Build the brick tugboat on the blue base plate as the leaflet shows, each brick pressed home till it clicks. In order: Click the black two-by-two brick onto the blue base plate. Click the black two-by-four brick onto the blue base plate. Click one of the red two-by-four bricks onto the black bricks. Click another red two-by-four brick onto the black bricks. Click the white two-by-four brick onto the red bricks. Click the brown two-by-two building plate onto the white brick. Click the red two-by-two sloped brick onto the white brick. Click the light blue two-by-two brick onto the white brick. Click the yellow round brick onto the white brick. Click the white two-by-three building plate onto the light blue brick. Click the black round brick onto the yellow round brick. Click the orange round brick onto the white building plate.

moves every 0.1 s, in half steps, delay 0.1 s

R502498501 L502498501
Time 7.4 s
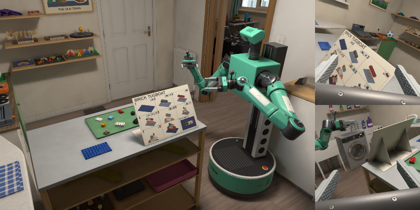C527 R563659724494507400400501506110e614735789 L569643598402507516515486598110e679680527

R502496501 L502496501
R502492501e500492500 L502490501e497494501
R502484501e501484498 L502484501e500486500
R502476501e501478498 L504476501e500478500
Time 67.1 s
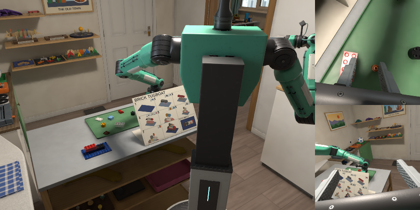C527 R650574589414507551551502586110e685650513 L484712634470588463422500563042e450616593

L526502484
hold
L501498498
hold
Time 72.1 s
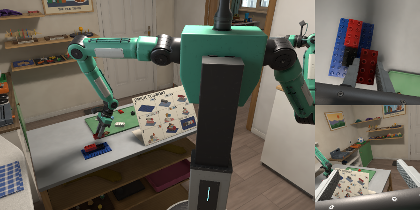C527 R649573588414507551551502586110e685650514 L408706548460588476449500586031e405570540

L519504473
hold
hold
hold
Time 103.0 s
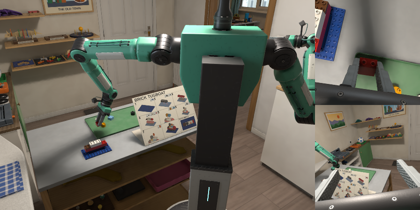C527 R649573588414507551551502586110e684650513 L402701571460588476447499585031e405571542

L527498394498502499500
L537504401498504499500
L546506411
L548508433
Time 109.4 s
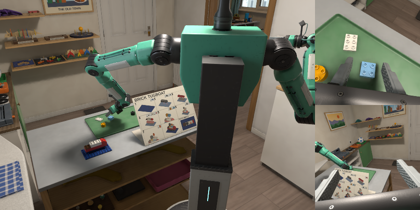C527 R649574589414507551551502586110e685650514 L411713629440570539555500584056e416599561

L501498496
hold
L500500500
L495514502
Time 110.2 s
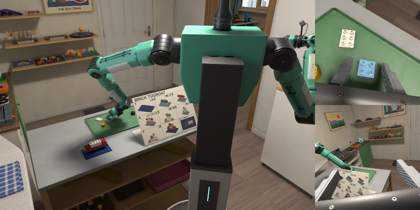C527 R649574589414507551551502586110e685650514 L409719631440570539555500584056e418604563

L501504496
hold
L501498498500500500460
L501498498500500500460
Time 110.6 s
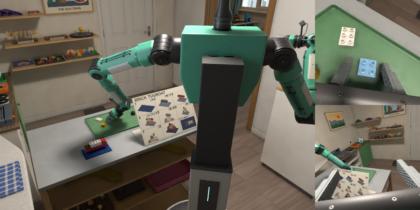C527 R649573588414507551551501586110e685650514 L409720630440570539555500584052e418604563

L501498498502500501460
L501496498502500501469
hold
hold
hold
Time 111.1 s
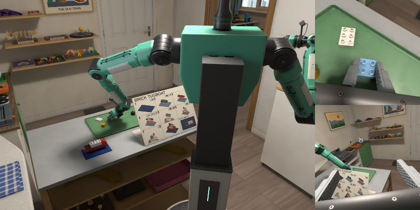C527 R649574588414507551551502586110e685650514 L409720630440569540555500584030e418604563

L501474498
L496450494
L466450476500496500500
L437462454500492500500
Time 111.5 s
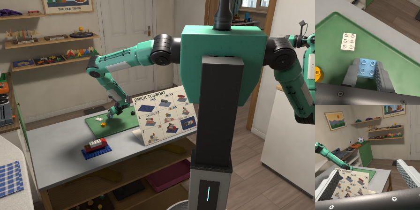C527 R649574589414507551551502586110e685650514 L406713629439569539554500584030e415598559

L432468428500482500500
L441470410500472500500
L455472403500466500500
L466474401498462499500
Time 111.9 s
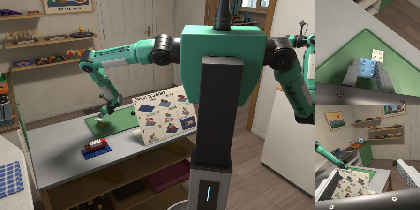C527 R649573588414507551551501586110e685650514 L393706611433569527537499593030e410588552

L478476403498462499500
L484480405500462500500
L489482403499462502500
L495482403499462502500
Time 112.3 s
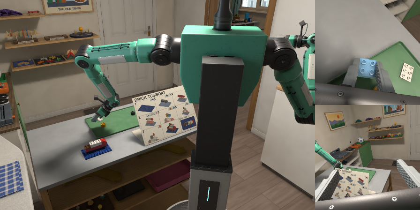C527 R649574588414507551551502586110e685650514 L389702590428569507510500600030e407582547

L501484406500462500500
L503486405498462499500
L510486403498462499500
L517488401500462500500
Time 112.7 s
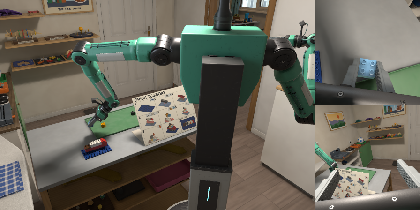C527 R649573588414507551551502586110e685650514 L389699570429569486481500598030e406577544

L526490401500462500500
L535494400500462500500
L549500403500466500500
L560504412498474499500
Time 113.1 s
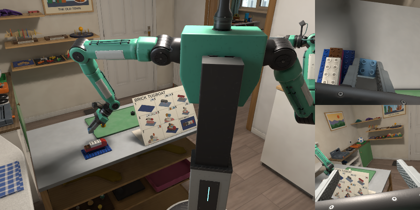C527 R649573588414507551551502586110e685650514 L396698549435569468455499589030e405574542

L559508437498484499500
L549510463500492500500
L528506483
hold
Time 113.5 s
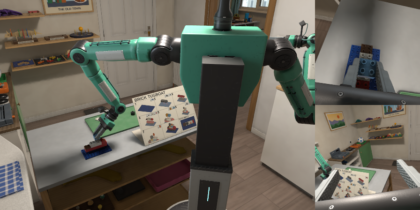C527 R649574589414507551551502586110e685650514 L406700539438569463448500586030e406577543

hold
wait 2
L501504498
L500512500498500499500
L500514500
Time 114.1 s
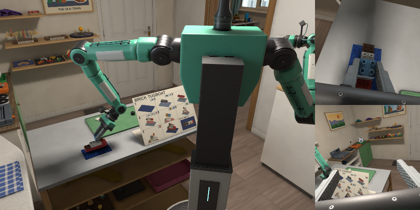C527 R649574588414507551551502586110e685650514 L406701539438569462448500586030e406578543

L500512500
L501508498
L501506496
L501504496
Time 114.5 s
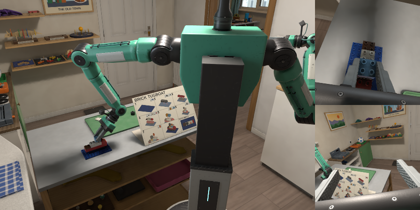C527 R649573588414507551551502586110e685650514 L406704540438569462448501586030e406580544

L503504499
hold
hold
hold
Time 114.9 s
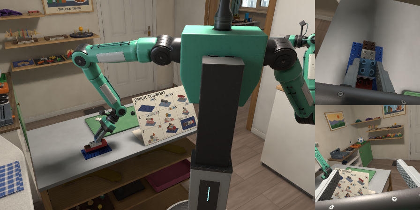C527 R650574588414507551551502586110e685650514 L406704540438569462448501586030e406581544

hold
L499508497503500499500
L499514497503500497500
L499518497
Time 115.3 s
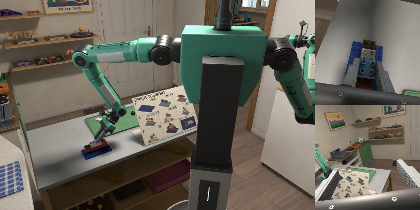C527 R650574588414507551551502586110e685650514 L406705540438570463448500586030e406581544

L499520497502500494500
hold
hold
hold
L501510498499500497500
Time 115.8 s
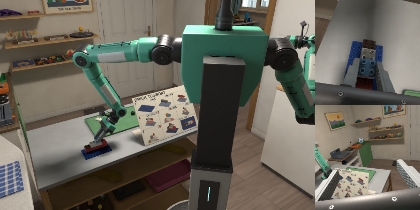C527 R650574588414507551551502586110e685650514 L406705540438570463449500586030e406581544

L501500498498500499515
L501498498
hold
hold
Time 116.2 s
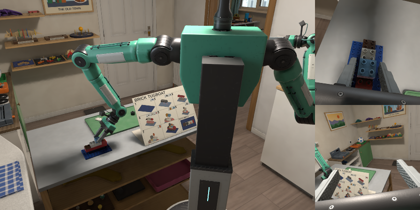C527 R649573589414507551551502586110e685650514 L406705540439569463449501586045e406581544

L501496498
hold
hold
hold
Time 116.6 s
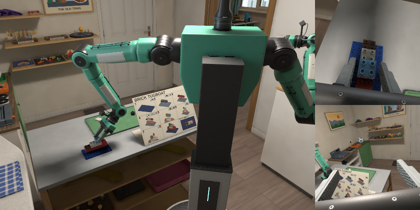C527 R649573588414507551551501586110e685650514 L406705540439569463448501586045e406581544

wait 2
L503500499
hold
L501500498
hold
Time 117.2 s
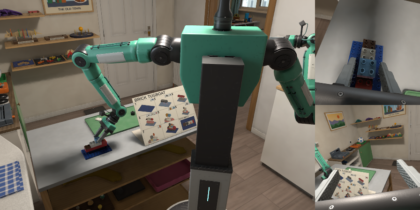C527 R649573588414507551551502586110e685650514 L406705540439569463448501586045e406581544

hold
L501474498
L496454500
L467456513
L437472529
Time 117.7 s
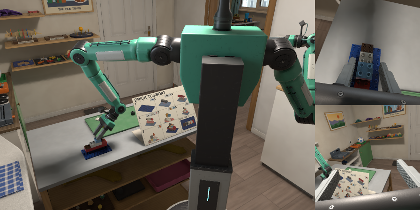C527 R649573588414507551551502586110e685650514 L403698541439570463449501586045e405574542

L426486552500498500500
L433498572500496500511
L448506587
L463510593502496501500
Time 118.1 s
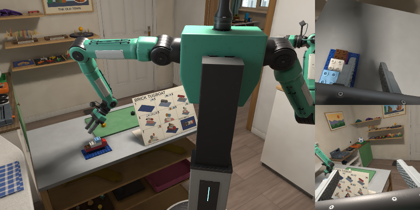C527 R649573589414507551551502586110e685650514 L388698559440569461447501585056e406574543

L477514596502496501500
L487518598500496500500e515552543
L499524601500496500500e521558549
L508524604502496501500e526562553
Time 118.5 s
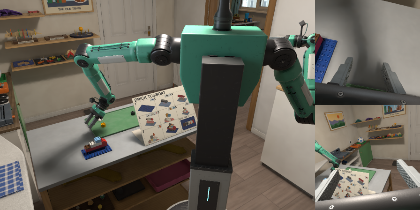C527 R649573588414507551551501586110e685650514 L386702578441570459444501583056e409585551

L523528595
L532530592502498501500
L548530581
L559530568502498501500
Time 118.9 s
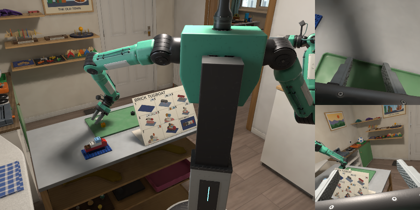C527 R649573589414507551551502586110e685650513 L392709598442570458442501581056e416598562

L558524549
L547516527
L527506508
L509500499
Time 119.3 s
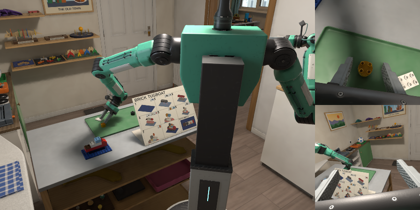C527 R649574589414507551551502586110e685650513 L402713606442570458441500581056e421605567

L501498498500500500500
hold
L499502497
L494514493
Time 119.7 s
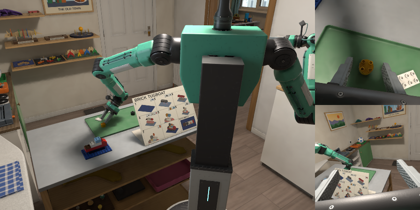C527 R649574588414507551551502586110e685650513 L402713606442570458441500581056e421605568

L489526489
L491532490
L496528494
L499516497
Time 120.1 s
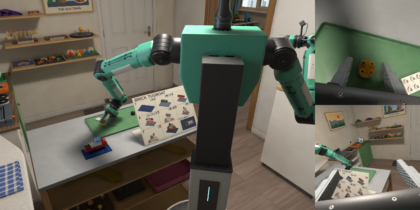C527 R649573588414507551551502586110e684650513 L400720604442570458441500581056e424609568

hold
hold
L501498498500500500460
L501498498500500500460
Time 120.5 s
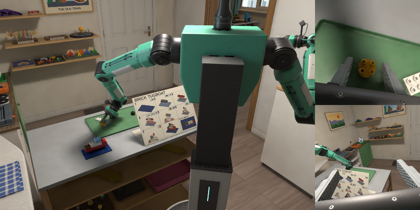C527 R649573588414507551551502586110e685650513 L400720604442570458441500581044e424610568

L501498498500500500460
L501496498500500500490
L501496498500500500490
L501498498500500500490
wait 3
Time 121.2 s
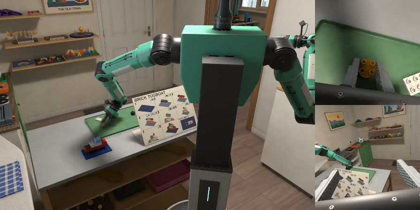C527 R649574589414507551551502586110e684650513 L400720604442569458441500581031e424610569

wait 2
L501472498
L496448494
L466448478
L437460458
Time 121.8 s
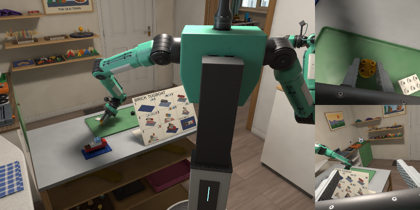C527 R649574589414507551551502586110e684650513 L397713603442569458442500581031e420604565

L431464436502502501500
L439464420
L454462409500504500500
L468464401
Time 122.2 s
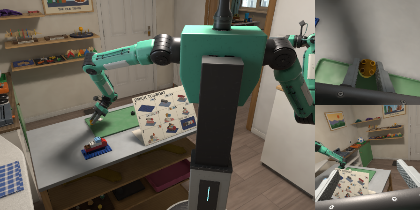C527 R649573588414507551551501586110e684650513 L384705587441570460443500582031e411591554

L481466396500504500500
L490468395
L501472395499504502500
L511476395
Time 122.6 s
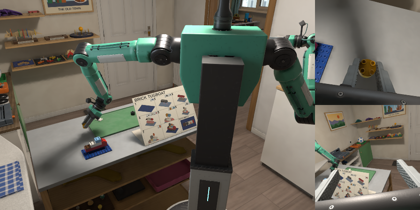C527 R649573588414507551551501586110e684650513 L381699565439569462446499584031e406577545

L523480393498504499500
L534484397
L551492408500502500500
L563500422
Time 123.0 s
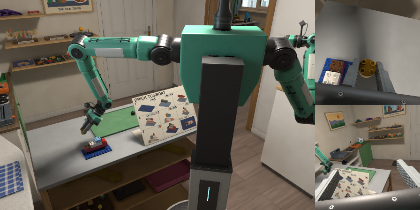C527 R649573588414507551551501586110e684650514 L388696543439570463448500585031e405569540

L561506444500502500500
L550508466
L529506486
hold
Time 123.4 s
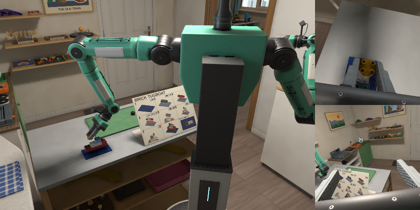C527 R649574589414507551551502586110e685650514 L398697535438570463449500586031e405571541

hold
L501498498
hold
L501504498
L501512498498500499500
L503520499
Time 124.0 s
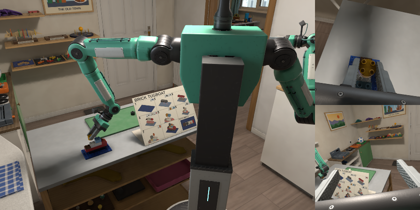C527 R649573588414507551551502586110e685650514 L398698535438570463449500586031e405572541

L502522501
L506520500
L506514500
L504508500
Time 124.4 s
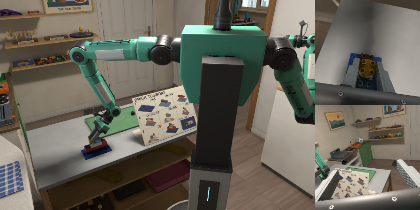C527 R649574589414507551551502586110e685650514 L399703535439570462449501586031e406577543

L503506499
L503504499
L501504498
hold
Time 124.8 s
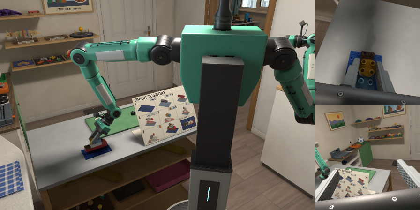C527 R649573588414507551551502586110e685650514 L399704535439569462449501586031e406578543

hold
hold
L501508498
L501516498503500499500
L501518498503500497500
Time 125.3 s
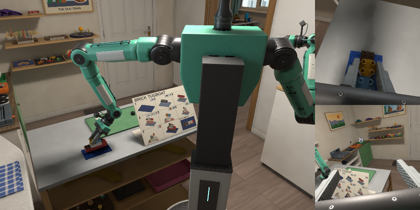C527 R650574588414507551551502586110e684650514 L399705535438569463449500586031e406579543

L500520500502500494500
hold
hold
hold
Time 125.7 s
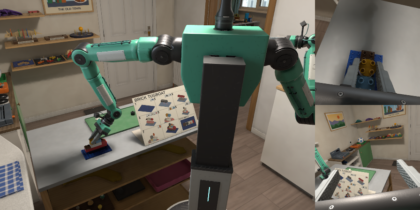C527 R650574588414507551551502586110e684650513 L399705535438569463449500586031e406579543

hold
hold
L501510498501500496500
L501502498501500498515
L501500498500500500500
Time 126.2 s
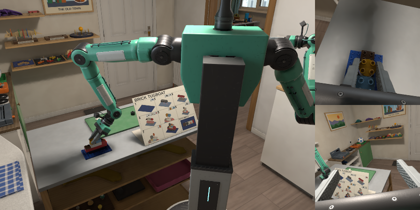C527 R650574588414507551551502586110e685650514 L400705535438569463449500586032e406579543

hold
hold
L503496499
hold
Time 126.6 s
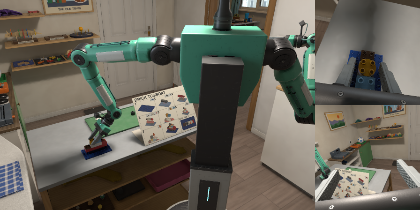C527 R649573588414507551551502586110e685650514 L400705535438569463449500586046e406579543

hold
hold
L501476498
L496454500
L466456515500502500500
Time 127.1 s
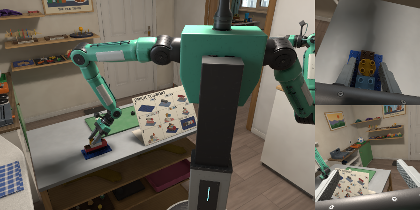C527 R649573589414507551551502586110e685650514 L399702536438569463449500586046e405575542

L437472533500508500500
L428486558500516500500
L432496579500524500511
L445500590500532500500
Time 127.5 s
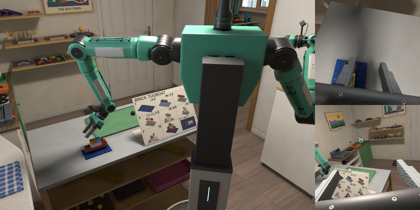C527 R649573588414507551551502586110e685650514 L387697545435569468456501590046e405570541

L457504597502536501500
L466508596502536501500
L473510597502536501500
L480510595500538500500
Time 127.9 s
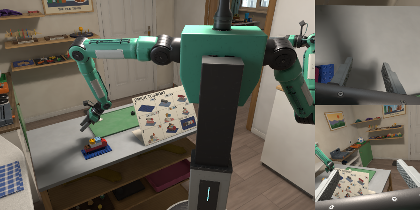C527 R649573589414507551551502586110e685650514 L377699567429569485480501598057e406574543

L488512596500538500500
L492514598502536501500
L498516598502536501500e508534523
L504518598502536501500e511534528
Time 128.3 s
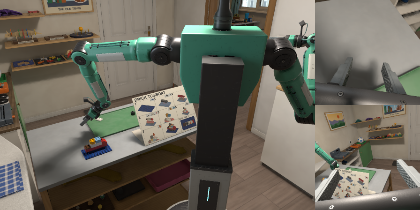C527 R649573588414507551551502586110e685650514 L374702588428569505508501600057e407581546

L511518603503538499500
L521522601502536501500
L528522599502532501500
L541524593500528500500
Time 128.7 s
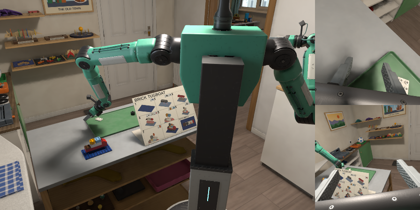C527 R649573589414507551551502586110e685650514 L378707611432569525534500594057e410589552

L549524582500522500500
L553522557502514501500
L543514532
L525504514
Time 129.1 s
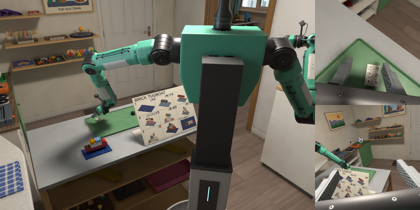C527 R649574589414507551551502586110e685650514 L388713626436569534547500588057e414597558

L510500502
hold
hold
hold
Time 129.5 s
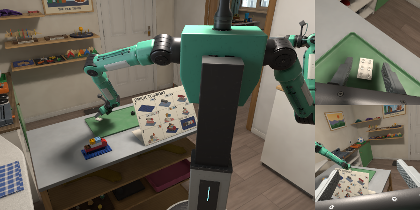C527 R649573588414507551551502586110e685650513 L390713627436569534547500588057e414598558

hold
L499496497
hold
hold
L501496498
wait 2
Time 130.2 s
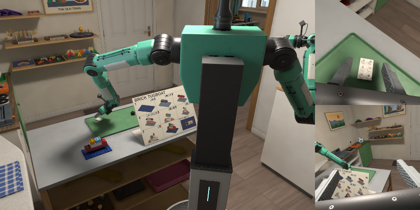C527 R649573588414507551551502586110e685650513 L389713627436569534547500588057e414597558

L496514500
L490532505
L492538503
L497532501
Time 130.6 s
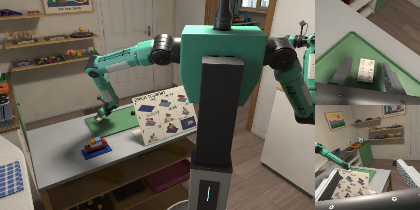C527 R649574589414507551551502586110e685650513 L388720628436569534547500588057e416602560

L501518498
hold
hold
L503496499501500498460
